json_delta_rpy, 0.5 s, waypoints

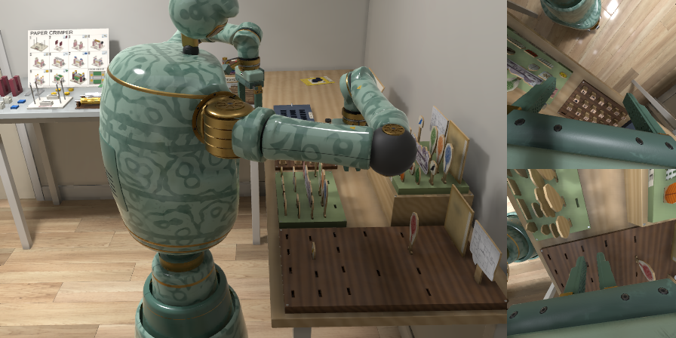R 414 -194 181, 0 1 -100, 91 -42 0, 18. L 320 222 220, 0 0 -100, 0 100 0, 110. Base. Camera -249 -1078 748, 36 81 -47, 91 -42 -2

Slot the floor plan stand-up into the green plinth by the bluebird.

{"right": {"position": {"x": 49.1, "y": -114.5, "z": -0.6}, "rotation": {"roll": 0.1, "pitch": 0.6, "yaw": 0.3}, "grip": 0.40}, "left": {"position": {"x": -0.5, "y": -0.3, "z": 0.2}, "rotation": {"roll": 0.0, "pitch": 0.3, "yaw": 0.0}}, "base": {"forward": 0.5, "left": -0.7, "turn_left": 0.0}}
